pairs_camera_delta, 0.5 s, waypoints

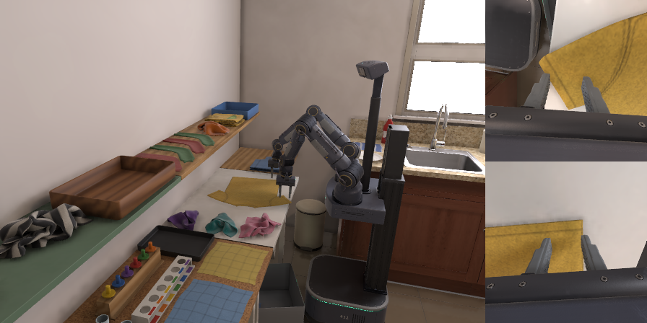R 226 102 2420, -1 94 33, 99 6 -15, 42. L 253 204 2131, -2 94 33, -99 -7 15, 45. Base. Camera 1670, 1 -94 -33

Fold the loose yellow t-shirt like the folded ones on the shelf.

R: position x=-1 y=+23 z=+8 rotation rx=+0.0 ry=+0.0 rz=+0.1 | L: position x=+0 y=+23 z=+8 rotation rx=-0.1 ry=+0.0 rz=-0.1 | base forward=+0 left=+0 turn_left=+0.0
